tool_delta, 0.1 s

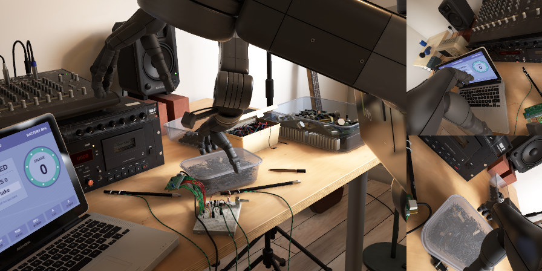R 13 385 922, 17 98 12, -50 -2 86, 96, tips 15 -25 115, 21 117 117, 4 117 119, -13 114 118, -27 107 101. L -128 156 729, 0 100 0, 100 0 -7, 96, tips 15 12 123, 21 -106 124, 4 -106 125, -13 -107 122, -28 -104 102. Camera 442, -2 33 94, 100 7 0

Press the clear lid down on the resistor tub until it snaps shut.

R500500499500500500500t500499499i500501499m500503498r500507495l500507495 L500500500500500500500
